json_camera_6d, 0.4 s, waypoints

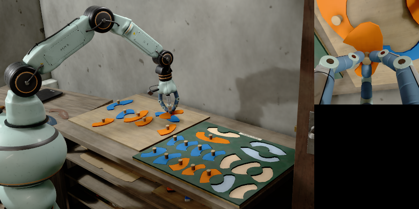R 60 23 1984, 14 92 37, -1 -37 93, 11, tips 0 -13 146, 11 7 146, -13 7 146. Base. Camera 817, -6 -93 -36
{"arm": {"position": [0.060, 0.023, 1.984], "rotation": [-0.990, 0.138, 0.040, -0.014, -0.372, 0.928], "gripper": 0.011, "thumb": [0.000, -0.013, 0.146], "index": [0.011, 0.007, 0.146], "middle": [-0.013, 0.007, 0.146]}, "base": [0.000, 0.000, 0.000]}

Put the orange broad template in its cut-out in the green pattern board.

{"arm": {"position": [0.124, 0.068, 1.855], "rotation": [-0.990, 0.138, 0.042, -0.012, -0.368, 0.930], "gripper": 0.000, "thumb": [0.000, -0.003, 0.140], "index": [-0.001, -0.001, 0.138], "middle": [0.000, 0.000, 0.138]}, "base": [0.000, 0.000, 0.000]}
